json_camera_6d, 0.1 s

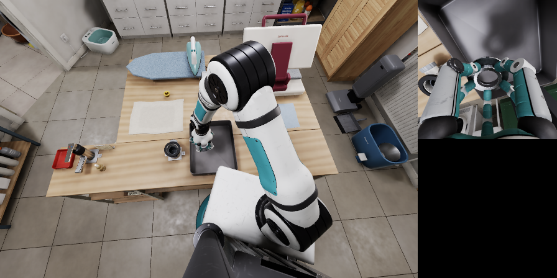R -33 23 935, 0 42 91, 28 87 -40, 50, tips 0 -33 147, 33 -11 146, 20 27 147, -19 26 146, -31 -10 146. Base. Head 17 65. Camera 1008, 0 -42 -91
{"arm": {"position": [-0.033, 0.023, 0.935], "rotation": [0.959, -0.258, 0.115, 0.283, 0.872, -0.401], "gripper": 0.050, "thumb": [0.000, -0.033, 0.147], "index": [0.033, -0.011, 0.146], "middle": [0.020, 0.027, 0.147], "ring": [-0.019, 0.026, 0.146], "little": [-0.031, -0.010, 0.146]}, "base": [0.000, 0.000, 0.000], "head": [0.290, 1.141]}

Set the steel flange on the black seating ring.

{"arm": {"position": [-0.089, 0.025, 0.933], "rotation": [0.914, -0.367, 0.173, 0.405, 0.831, -0.380], "gripper": 0.036, "thumb": [0.000, -0.018, 0.141], "index": [0.014, -0.005, 0.139], "middle": [0.008, 0.010, 0.138], "ring": [-0.008, 0.010, 0.137], "little": [-0.013, -0.004, 0.138]}, "base": [0.000, 0.000, 0.000], "head": [0.290, 1.141]}
